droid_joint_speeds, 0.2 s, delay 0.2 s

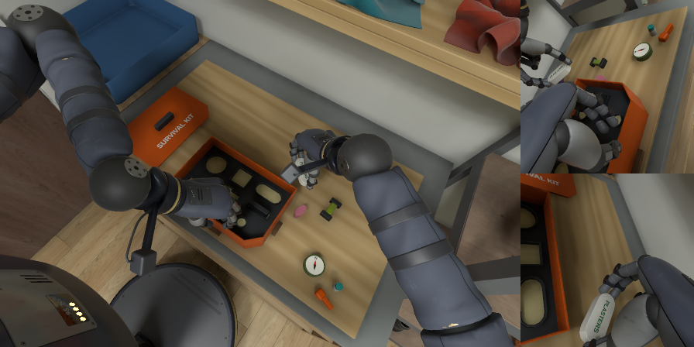R joints 85 51 -86 103 86 -54 2, 552 -147 136, 0 0 -100, 63 77 0, 59, tips 15 -2 124, 24 72 125, 6 73 125, -10 41 58, -22 41 53. L joints 90 17 -95 132 51 -76 77, 342 -69 131, 0 0 -100, -72 70 0, 16, tips 14 -31 124, 24 -62 125, 6 -62 126, -10 -40 66, -21 -39 59. Torso joints 648. Base. Camera 254 -207 642, 40 22 -89, 56 -83 4

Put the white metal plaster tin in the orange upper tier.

[-0.02, -0.07, 0.02, 0.01, 0.42, -0.09, -0.74, 0.54, 0.000, 0.000, 0.000, 0.000, 0.000, 0.000, 0.000, 0.000, 0.000, 0.000, 0.000, 0.000, 0.000, 0.000, 0.000, 0.00, 0.00, 0.00, 0.00, 0.00, 0.00, 0.00, 0.83, 0.000, 0.000, 0.000, 0.000, 0.000, 0.000, 0.000, 0.000, 0.000, 0.000, 0.000, 0.000, 0.000, 0.000, 0.000, 0.000, 0.000, 0.000, 0.00]
